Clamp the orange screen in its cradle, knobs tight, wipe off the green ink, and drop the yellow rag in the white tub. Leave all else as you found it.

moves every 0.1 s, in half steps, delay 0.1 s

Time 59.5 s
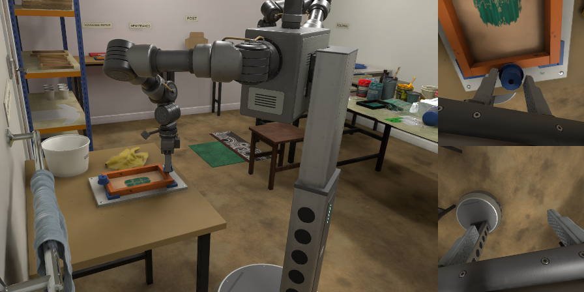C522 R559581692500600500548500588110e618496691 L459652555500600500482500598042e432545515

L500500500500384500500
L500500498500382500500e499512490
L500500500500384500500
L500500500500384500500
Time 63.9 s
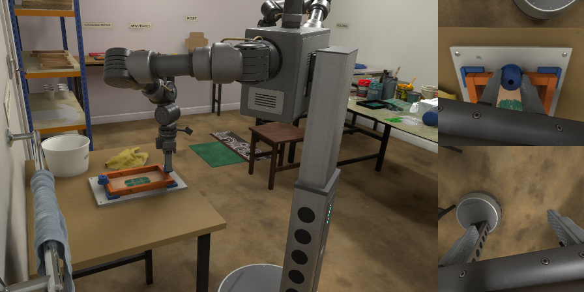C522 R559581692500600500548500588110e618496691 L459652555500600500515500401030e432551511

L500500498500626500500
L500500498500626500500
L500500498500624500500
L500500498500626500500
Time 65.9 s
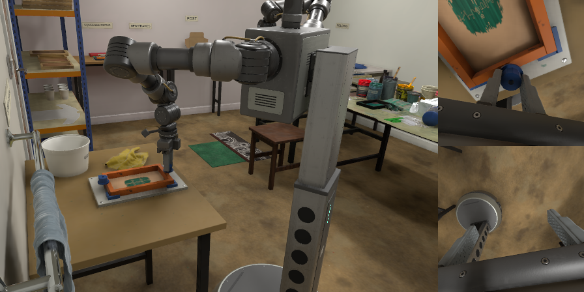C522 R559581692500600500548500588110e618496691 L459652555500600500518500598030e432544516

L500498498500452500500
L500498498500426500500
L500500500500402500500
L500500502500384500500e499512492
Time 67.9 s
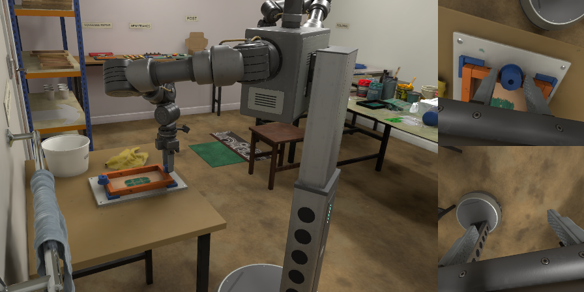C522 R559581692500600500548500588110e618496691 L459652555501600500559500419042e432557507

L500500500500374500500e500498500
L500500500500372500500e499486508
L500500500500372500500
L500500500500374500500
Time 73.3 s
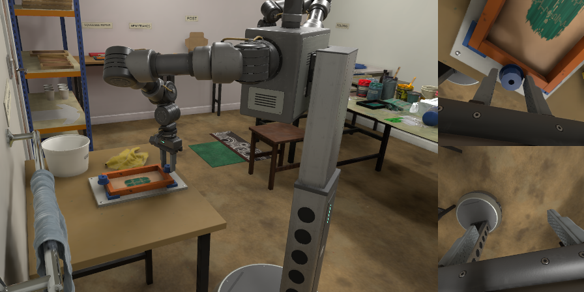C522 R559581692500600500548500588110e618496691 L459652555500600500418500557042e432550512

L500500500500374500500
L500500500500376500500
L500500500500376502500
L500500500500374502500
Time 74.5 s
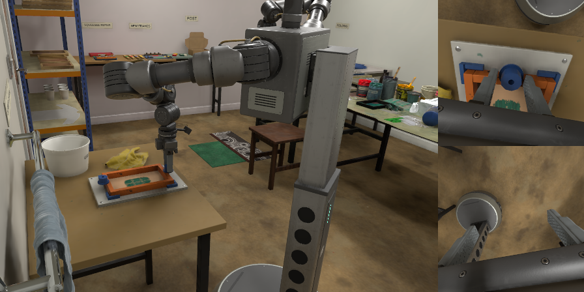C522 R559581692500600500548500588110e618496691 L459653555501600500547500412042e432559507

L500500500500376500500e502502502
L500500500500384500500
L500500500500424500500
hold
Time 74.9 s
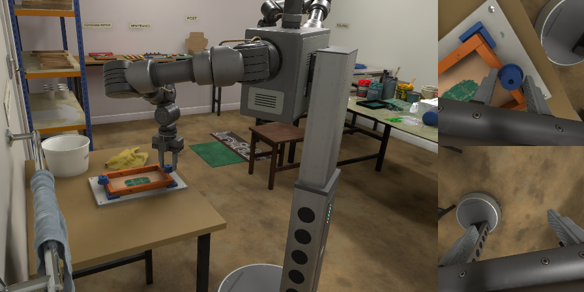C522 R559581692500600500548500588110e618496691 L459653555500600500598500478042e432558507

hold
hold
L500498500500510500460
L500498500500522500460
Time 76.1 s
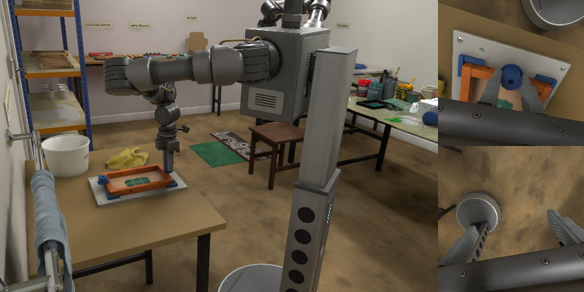C522 R559581692500600500548500588110e618496691 L459652555500600500543500410030e432556508

L500500500500608500500
L500500500500608500500
L500500500500608498500e497482506
L500500498500608498500
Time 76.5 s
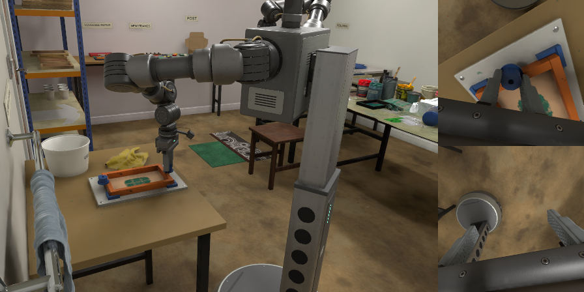C522 R559581692500600500548500588110e618496691 L459652555500600500468500405030e432553510

L500500498500610498500
L500500498500610498500
L500500498500608498500
L500500500500610498500e499486508
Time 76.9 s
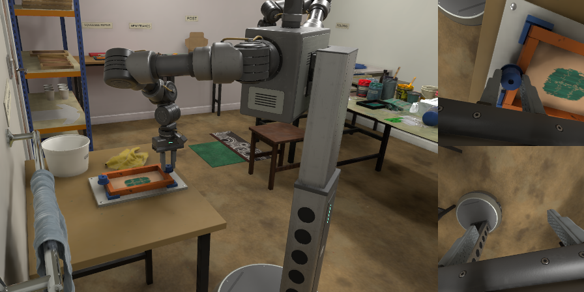C522 R559581692500600500548500588110e618496691 L459653555500600499412500453030e432551512

L500500500502612498500
L500500500502612500500e501482510
L500500500500610500500
L500500500500608498500
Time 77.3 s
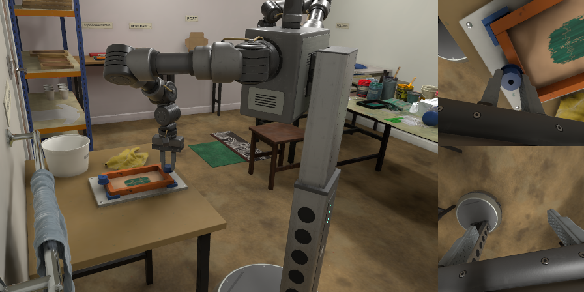C522 R559581692500600500548500588110e618496691 L459653555500600500404500527028e432548514

L500500500500600498500
L500500500502584498500e499504492
L500500498500564500500e499514490
L500500498500546500500
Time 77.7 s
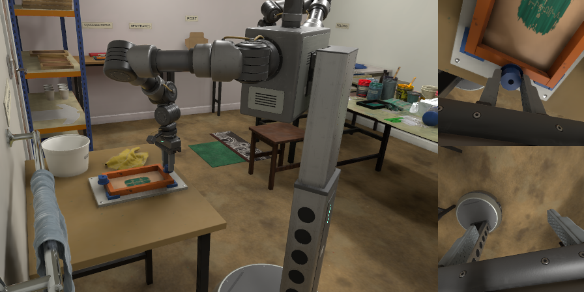C522 R559581692500600500548500588110e618496691 L459653555500600500440500580031e432546514

L502500500500526500500
hold
hold
L502500500500502500517
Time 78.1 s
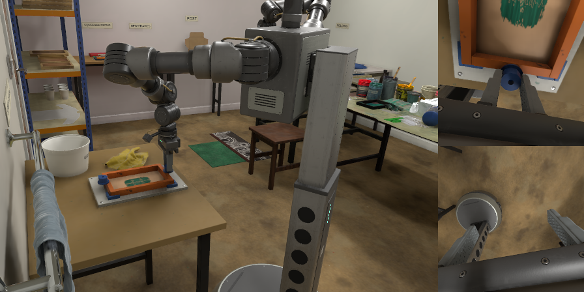C522 R559581692500600500548500588110e618496691 L459653555500600500458500591029e432548514

hold
hold
hold
L500498500
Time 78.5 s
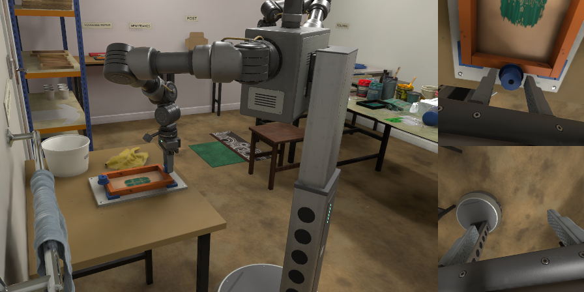C522 R559581692500600500548500588110e618496691 L459653555500600500458500591046e432548514

hold
hold
hold
L500498498500496500500
L500490498500482500500
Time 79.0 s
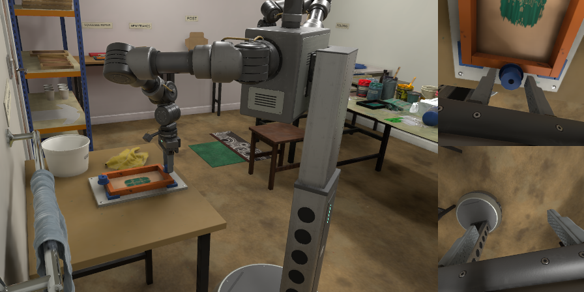C522 R559581692500600500548500588110e618496691 L459652555500600500458500591046e432548514

L498480500500460500500
L492470497500434500500
L485464492500412500500
L473466485500400500500e495474469
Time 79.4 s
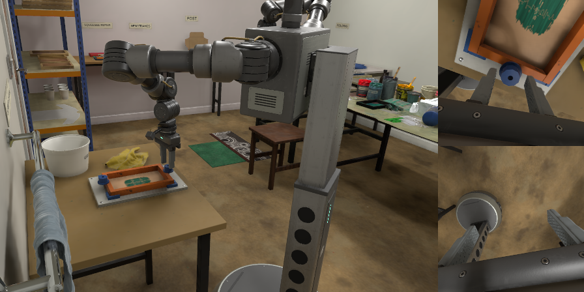C522 R559581692500600500548500588110e618496691 L458648555500600500430500571046e431546512

L464474480498394500500
L458482477498392500500
L454488477500392500500
L452494477500392500500
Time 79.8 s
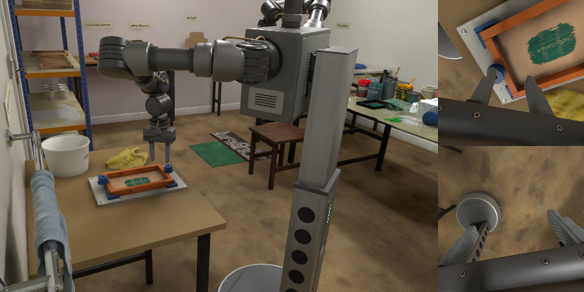C522 R559581692500600500548500588110e618496691 L451643551501600499400501505046e430542505

L454498477498394500500
L454498477498394502500e500498466
L454500475498392502500
L454500477500394502500
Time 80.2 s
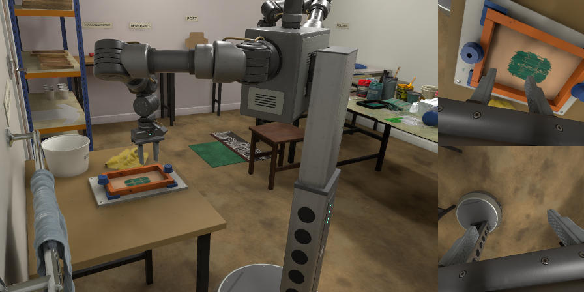C522 R559581692500600500548500588110e618496691 L441642546501600499425500434046e430543496

L454500477500392502500
L454500477500392500500
L454500475500394500500e503508472
L454500475498394502500e502502478
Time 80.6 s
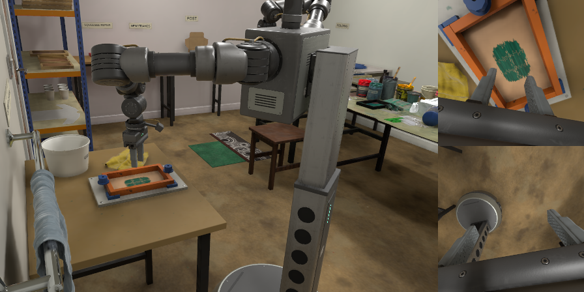C522 R559581692500600500548500588110e618496691 L432642541501600500491500400046e431545488

L454500477498392502500
L456500477500392500500
L454500477500392500500
L454502475498392502500
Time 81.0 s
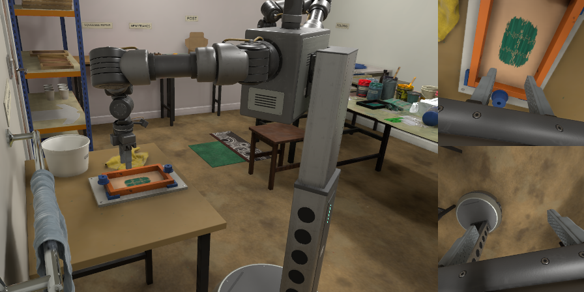C522 R559581692500600500548500588110e618496691 L423642536501600500563499422046e432546483

L454504477498394502500e503508488
L454506477500394502500e503508488
L454508477500392502500
L458516479500392500500
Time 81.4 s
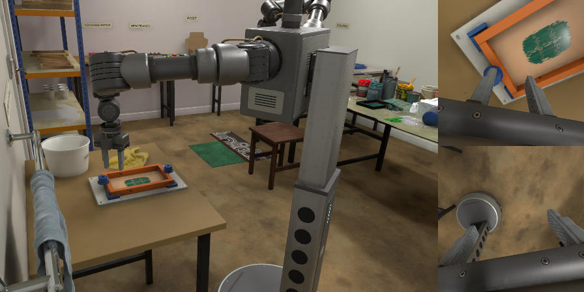C522 R559581692500600500548500588110e618496691 L413643531501600500599499487046e432548480

L462524480498394500500
L469532485498398502500
L481536490498406502500
L492530495500428502500
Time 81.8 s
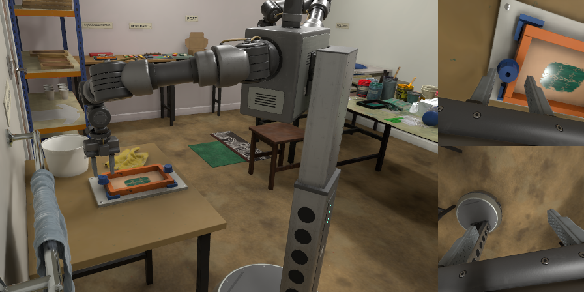C522 R559581692500600500548500588110e618496691 L406648527501600499582500557046e433554480

L498522498500450502500e502514500
L500512500500474500500
hold
hold
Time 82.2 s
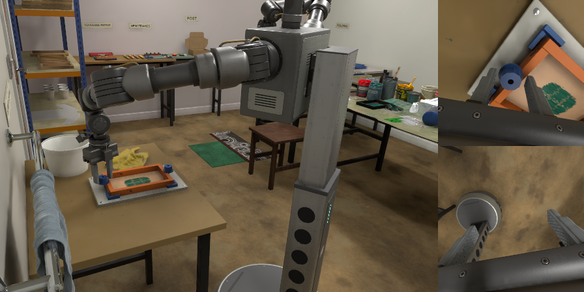C522 R559581692500600500548500588110e618496691 L405653527501600499560500580046e434558481

hold
L500500498500510500460
L500500498500522500460
L500498500502546500460
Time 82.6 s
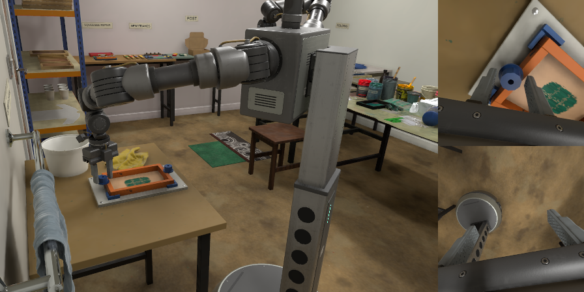C522 R559581692500600500548500588110e618496691 L405653527501600499564500577039e434558481

L500498502502572500468
L500498500502592500500
L500498500502604500500e495480506
L500498500500610500500
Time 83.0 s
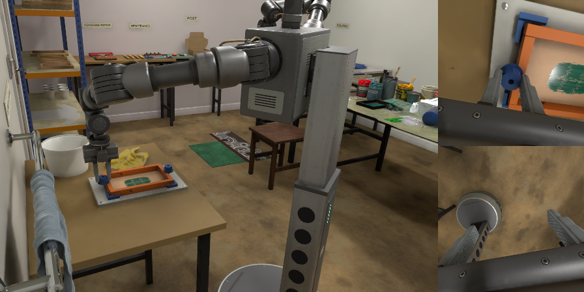C522 R559581692500600500548500588110e618496691 L405653527501600500594500534028e433556481

L500498500500610500500
L500498500500612498500
L500498500500612498500e495480512
L500498500500612498500
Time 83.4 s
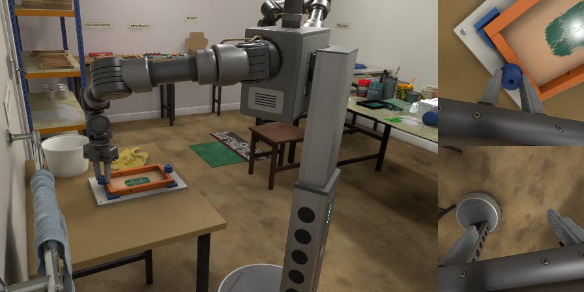C522 R559581692500600500548500588110e618496691 L405653527500600499591499458028e433553482

L500498500500610498500
L500498500500612498500e497478512
L500498500500614498500
L500498500500612500500
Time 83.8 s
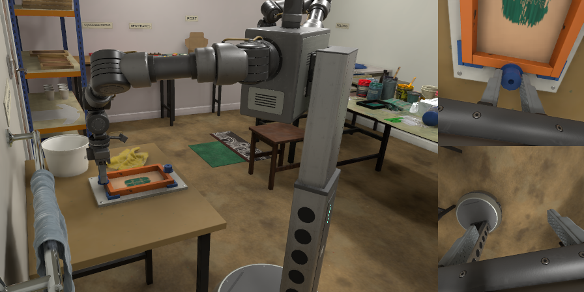C522 R559581692500600500548500588110e618496691 L405653527501600499534499406028e432548484

L500498500500612500500
L500498500500612500500
L500498500502612498500e502498496
L502498500500616498500
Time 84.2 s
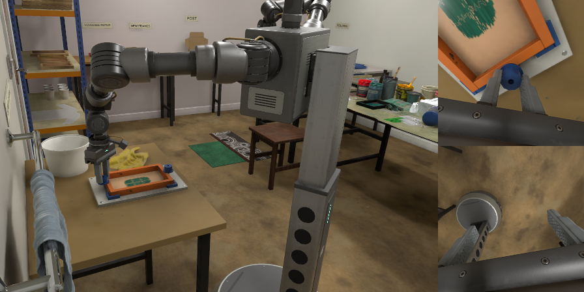C522 R559581692500600500548500588110e618496691 L405653527500600500459500409030e431545486

L502498500500618500500e500504498
L500498500500616500500
L500498500500612500500e500504498
L500498500500600500500
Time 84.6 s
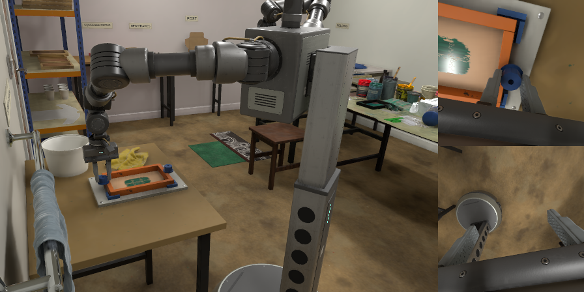C522 R559581692500600500548500588110e618496691 L405652527501600499407500464030e431545486

L500500500500584498500
L500500500502562498500e500502498
L500500498502544500500
L500500498500526500500
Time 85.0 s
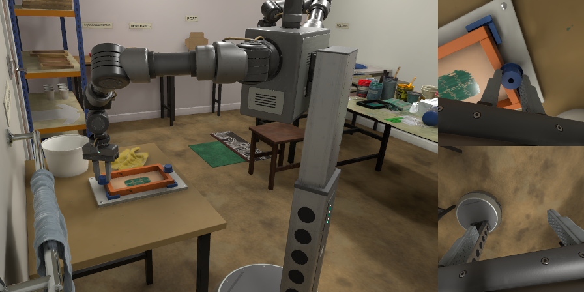C522 R559581692500600500548500587110e618496691 L406652527501600500401501516028e431545486

hold
hold
hold
L500500500500534500500
